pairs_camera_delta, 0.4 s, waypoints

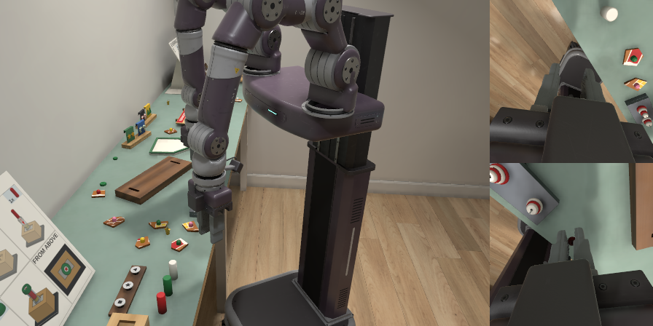R -141 7 1255, -1 88 47, -80 -29 52, 11. L -76 154 910, -2 89 45, -65 -35 67, 32. Base. Camera 678, 1 -89 -46

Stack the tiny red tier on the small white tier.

R: position x=+19 y=+42 z=-50 rotation rx=-0.5 ry=-3.5 rz=-2.0 grip=-11 | L: position x=+0 y=+0 z=+0 rotation rx=+0.1 ry=+0.0 rz=+0.0 | base forward=+0 left=+0 turn_left=+0.0
